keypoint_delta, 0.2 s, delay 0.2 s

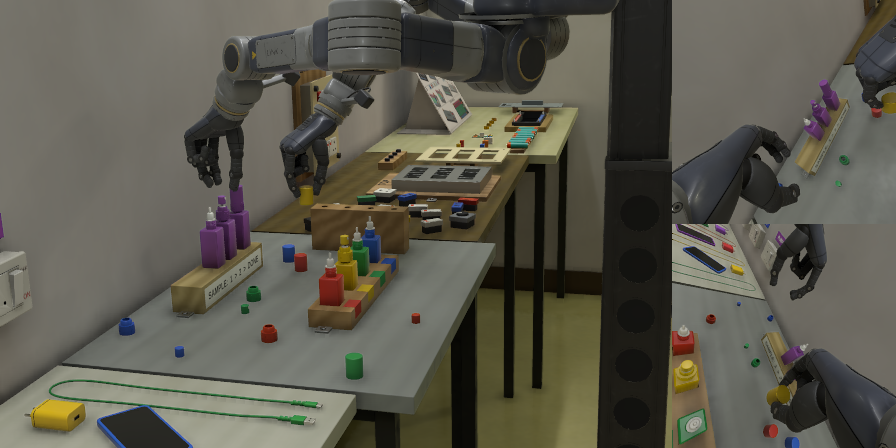R -72 394 1719, 0 100 0, -93 0 -38, 11, tips 15 29 124, 15 64 125, 7 45 63, -10 42 56, -22 42 51. L -201 335 1554, 0 100 0, 69 0 -72, 39, tips 15 -20 125, 24 -74 125, 6 -74 125, -10 -40 66, -22 -39 60. Base. Camera 576, -1 26 97, 100 4 0

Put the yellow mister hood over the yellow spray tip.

R547499409492500493510500506t501510497i502490497m500500500r500500500l500500500 L500500500497500503503500497t500500500i500500500m500501500r500500500l500500499 B500500500
